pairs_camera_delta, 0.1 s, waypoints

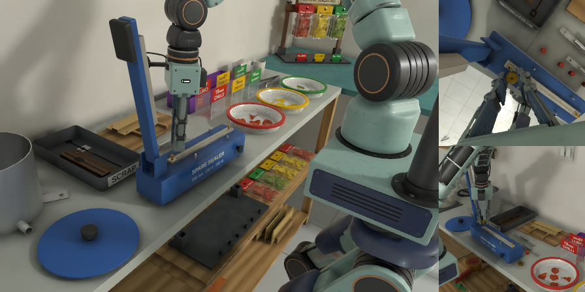R -95 -16 829, -10 89 45, -25 -46 85, 22. Base. Camera 1307, 7 -87 -49

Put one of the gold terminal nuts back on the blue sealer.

position x=+1 y=+1 z=+0 rotation rx=-0.4 ry=+0.0 rz=-0.2 grip=-5 | base forward=+0 left=+0 turn_left=+0.0
